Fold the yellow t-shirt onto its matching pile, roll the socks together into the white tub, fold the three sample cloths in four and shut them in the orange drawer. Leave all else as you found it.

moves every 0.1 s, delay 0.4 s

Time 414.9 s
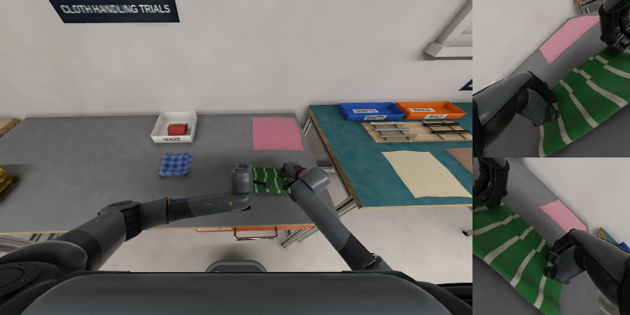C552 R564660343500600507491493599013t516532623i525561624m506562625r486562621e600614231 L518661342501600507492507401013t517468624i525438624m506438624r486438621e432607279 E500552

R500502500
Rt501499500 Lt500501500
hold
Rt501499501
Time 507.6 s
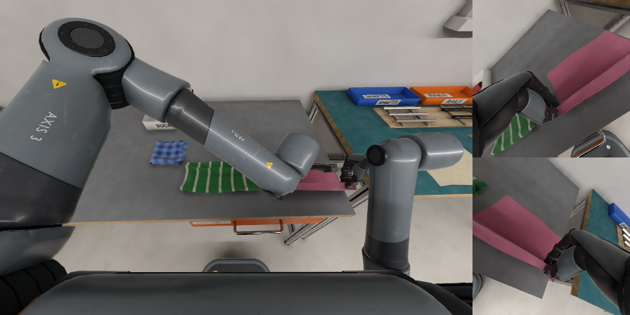C552 R597613313498597474508526596000t517535624i524551625m506551624r487547621e590619236 L541616314500597475498475403000t517466624i524450624m506454624r487453621e457526309 E500552

R503505514492502501500e523482514 L503505518491502501500
R503506514491502501500e520482516 L503506518490501500500
R502508514491501502500e516483517 L503507518490501500500
R502509514491500502500e512484518 L503508518490501501500
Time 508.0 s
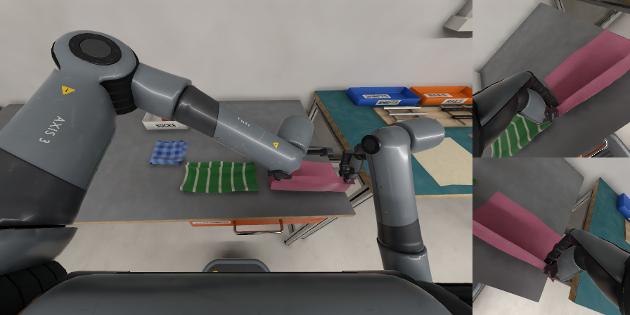C552 R599615319496593463511537592000t517535624i524551625m506551624r487547621e602612241 L543618322498594465495465406000t517466624i524450625m506454624r487453621e457529310 E500552

R503510514491500501500t502517494e509486519 L503509518490501501500
R503510514491500501500e506487519 L502511517490501501500
R502511514492500502500e506486518 L502512516491501501500
R501511513493500501500e508485516 L502512515492500501500
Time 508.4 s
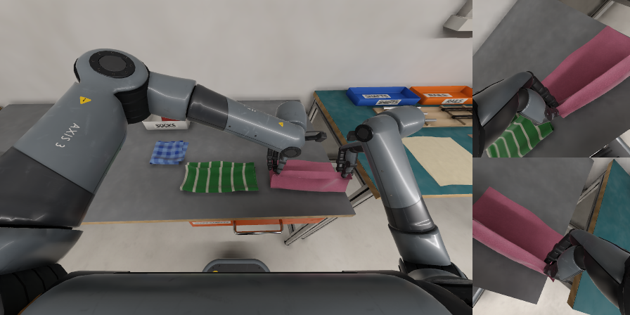C552 R600618325494587451512549586000t517535624i524551625m506551624r487547621e611604248 L545620329497588452493452413000t517466624i524451625m506454624r487453621e459535311 E500552

R502512512493500501500e508484515 L501513514492500501500t502480493
R502512511493500501500e506485515 L501512513493500500500
R501511511495500501500e503488514 L501512512494500500500
R501510509496500501500e500492512 L500511510495500500500
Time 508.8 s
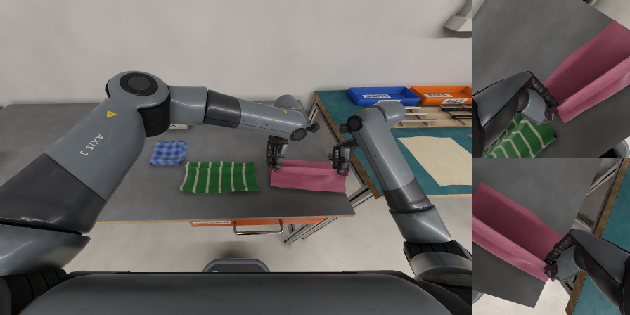C552 R601622331492579439511561578000t517535624i524551625m506551624r487547621e614598256 L546625336494580440493439421000t517466624i524451625m506455624r487453621e466543311 E500552

R501505505e500495507 L500506505
hold
hold
hold
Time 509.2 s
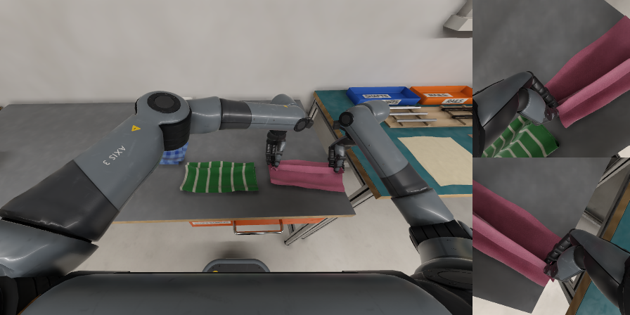C552 R602627335491572431510569571000t516535624i524551625m506551624r487547621e616592263 L546630342494572431493431428000t517466624i524451625m506455624r487453621e473551309 E500552

R500500500
hold
Rt502514495i500494497m500498498r500502500 Lt502483494i499508497m500501499r500497501
Rt501503498i501505500m500508500r499508500e503496501 Lt501495498i501493501m500489501r499488501
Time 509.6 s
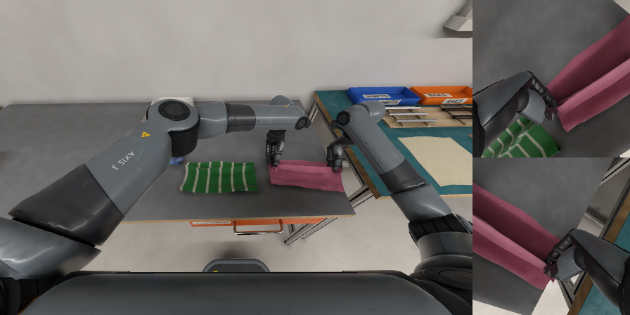C552 R602628337491571430509571570000t516535624i524551625m506551624r487547621e616591265 L546631343494571430493429430000t517466624i524451625m506455624r487453621e476553308 E500552

R500499500t500490500i502517501m500518501r498518501 Lt500509500i502483502m500475503r498479501
Rt500484500i502520500m500515500r498520500 Lt501516501i502479501m500476501r498476501
Rt500484501i502517500m500514500r499513500 L500500499i502482499r499486499
Ri501508499r499510499 Lt500508500i501490498m500493499r499494499
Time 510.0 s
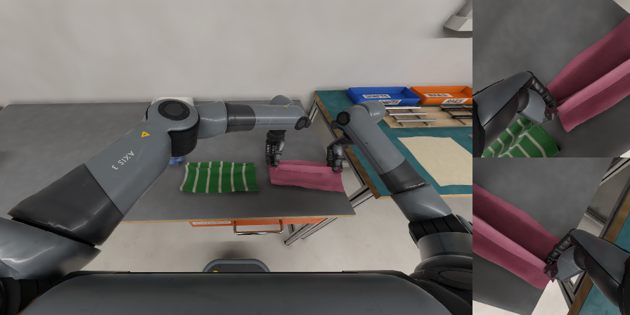C552 R602628337491571430509570570000t517536623i524551625m506551624r487548621e616591265 L546631343494571430493429430000t517466624i524451625m506454624r487452621e476553308 E500552

hold
Rt500499500
Rr500501500
hold
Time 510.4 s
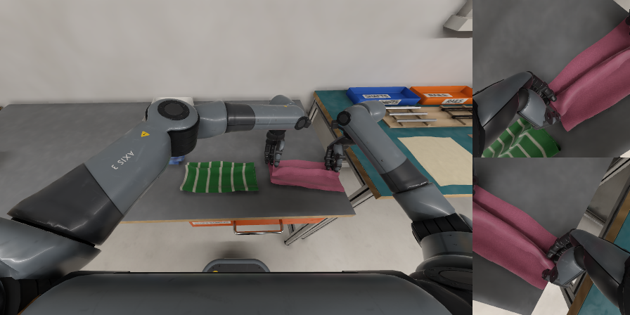C552 R602628337491571430509570570030t517523623i526571625m506569624r486568621e617590265 L546631343494571430493429429030t517477624i525431626m506430625r485428622e476553308 E500552

hold
R500500501e504494501
Re505492501 L500499499
R500499501e505492501
Re505492500
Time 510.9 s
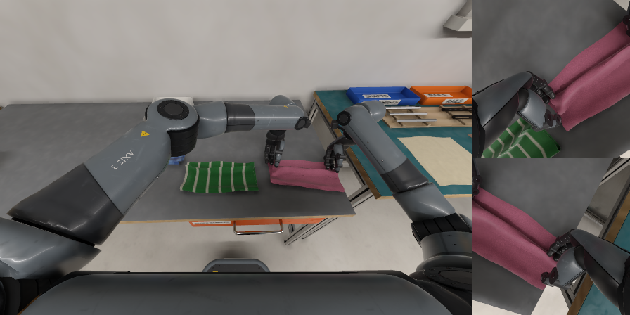C552 R602628337491571430509570570037t517520623i526573624m506573624r485573621e617590265 L546631343494571430493429429036t517479623i526427625m506427625r485427621e476553308 E500552

R500499501 L500499499
Re504493500
R500499501
Re503494501
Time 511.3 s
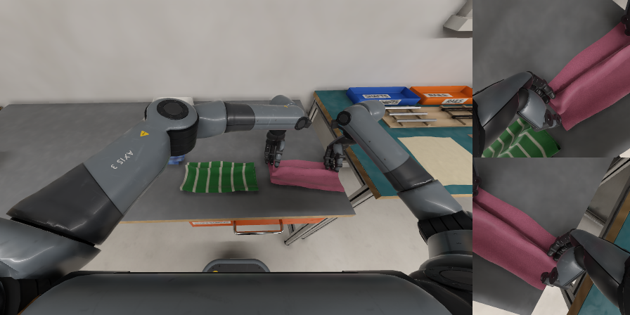C552 R602628337491571430509571570037t517520623i526573624m506573624r485573621e619587265 L546631343494571430493429429036t517479623i526427625m506427625r485427621e476553308 E500552

hold
L499500499
hold
hold
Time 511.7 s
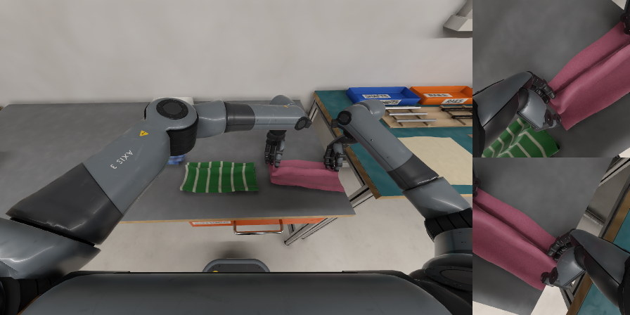C552 R602628338491571430509570570037t517520623i526573624m506573624r485573621e620584266 L546631342494571430493429429036t517479623i526427625m506427625r485427621e475553308 E500552

R500494505502500499500e504492501 L501494505503500500500
R501489509505500499500e508484501 L501489509506500500500
R501485511508500499500 L501484511508500499500
R501482511510501499500 L501482511509500499500
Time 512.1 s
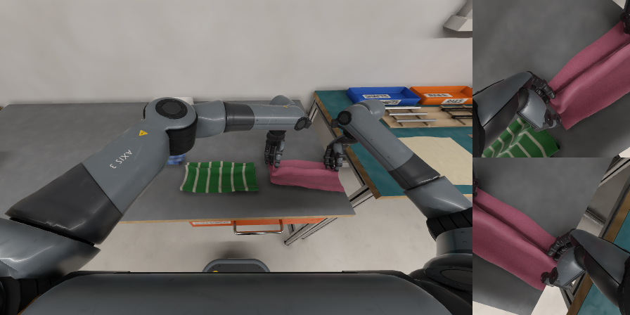C552 R602628338491571430509570570037t517520623i526573624m506573624r485573621e621584266 L546631342494571430493429429036t517479623i526427625m506427625r485427621e475553308 E500552

R501481509511500498500 L501481509511500499500
R501480507512500498500 L500481506512500499500
R500480505512500499500 L500480504512500499500
R500480503511500499500 L500480503511500498500e487478501
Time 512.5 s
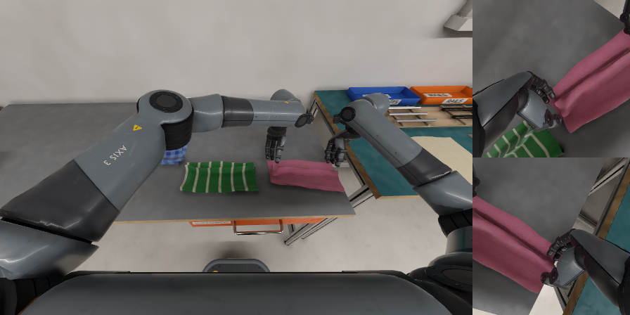C552 R602623342492577436510564576037t517520623i526573624m506573624r485573621e623579266 L547626346494577436493436423036t517479623i526427625m506427625r485427621e474549309 E500552

R500481502511500499500 L500481502511500498500
R500483501510500499500 L500483501510500499500
R500486500508500499500 L500485500508500500500
R500489499507500499500 L500488500507500500500
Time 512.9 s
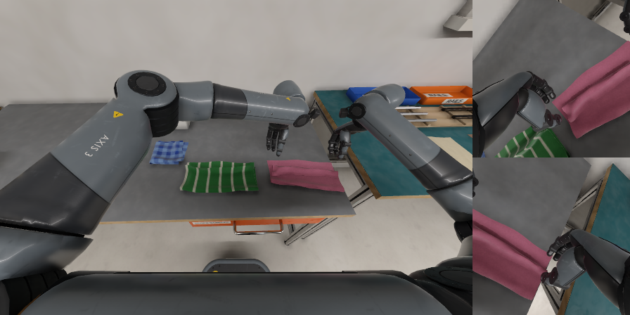C552 R603615345494587451512550586037t517520623i526573624m506573624r485573621e626577262 L547618350495587451492451413036t517479623i526427625m506427625r485427621e469541310 E500552

R500494500 L500494500
R500498500
hold
L500500500
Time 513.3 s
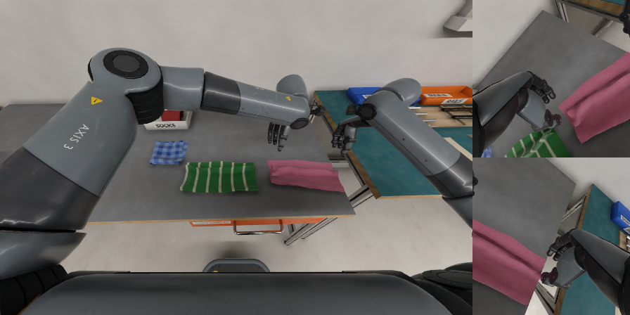C552 R603608346495593464513537592037t517520623i526573624m506573624r485573621e628575257 L547611351497593463491463407036t517479623i526427625m506427625r485427621e465534310 E500552

R500500499501500500500t500503500i500499500m500498500r500498500 L500500499501499499500t500497500i500502500m500503500r500503500
R499503496503500499500t500505500i500497500m500495500r500496500 L501502495503499499500t500494500i500505500m500505500r500505500
R499506492505500499500r500496500 L501505490505499500500m500505500r500505500
R498508489507500499500t500504500i500497500m500495500r500496500 L502508486507499500500t500496500i500505500m500504500r500504500
